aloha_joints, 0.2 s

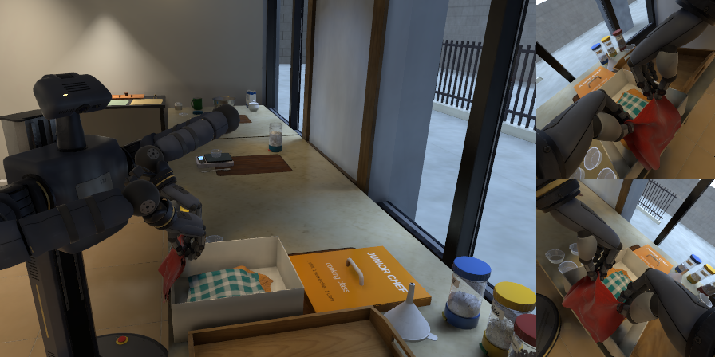R joints 103 48 -89 108 113 -58 0, 471 -74 194, -16 14 -98, 48 88 4, 0, tips 16 36 125, 22 49 125, 4 47 126, -13 47 122, -28 49 109. L joints 117 22 -95 129 72 -88 127, 421 -8 187, 10 -24 -97, -97 -24 -4, 0, tips 16 -38 125, 20 -52 126, 4 -49 125, -13 -47 121, -28 -49 110. Torso joints 560. Base. Camera 1010 -778 707, -39 85 -35, 91 42 1
[2.040, 0.379, -1.664, 2.249, 1.253, -1.531, 2.220, 0.00, 0.016, -0.038, 0.125, 0.020, -0.052, 0.126, 0.004, -0.049, 0.125, -0.013, -0.047, 0.121, -0.028, -0.049, 0.110, 1.794, 0.839, -1.550, 1.885, 1.980, -1.014, 0.004, 0.00, 0.016, 0.036, 0.125, 0.022, 0.049, 0.125, 0.004, 0.047, 0.126, -0.013, 0.047, 0.122, -0.028, 0.049, 0.109, 0.560, 0.000, 0.000, 0.000]

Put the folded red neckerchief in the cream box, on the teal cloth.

[2.021, 0.420, -1.694, 2.245, 1.208, -1.502, 2.188, 0.00, 0.016, -0.057, 0.119, 0.020, -0.040, 0.122, 0.004, -0.047, 0.124, -0.013, -0.047, 0.122, -0.028, -0.049, 0.110, 1.774, 0.793, -1.556, 1.836, 1.966, -0.999, -0.007, 0.00, 0.016, 0.051, 0.119, 0.020, 0.041, 0.121, 0.004, 0.043, 0.123, -0.013, 0.047, 0.122, -0.028, 0.050, 0.109, 0.560, 0.000, 0.000, -0.001]
